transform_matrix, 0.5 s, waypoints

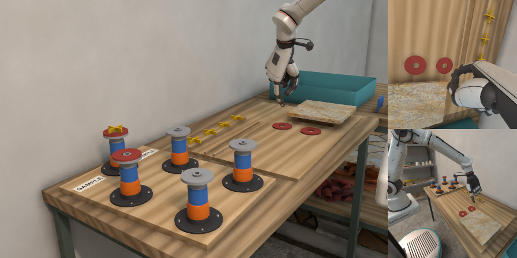R 532 -418 992, -30 -74 -61, 63 33 -71, 0, tips 46 111 134, 41 156 172, 8 57 91, -14 54 84, -31 53 78. Base. Camera 151 1050 1355, 47 -81 -34, -87 -49 -4
matrix: -0.718 0.627 -0.300 0.532 0.593 0.328 -0.735 -0.418 -0.363 -0.706 -0.608 0.992; gripper: 0.000; thumb: 0.046 0.111 0.134; index: 0.041 0.156 0.172; middle: 0.008 0.057 0.091; ring: -0.014 0.054 0.084; little: -0.031 0.053 0.078
base: 0.000 0.000 0.000

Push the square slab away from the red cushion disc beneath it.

matrix: -0.244 0.838 -0.489 0.509 0.924 0.048 -0.379 -0.477 -0.294 -0.544 -0.786 0.985
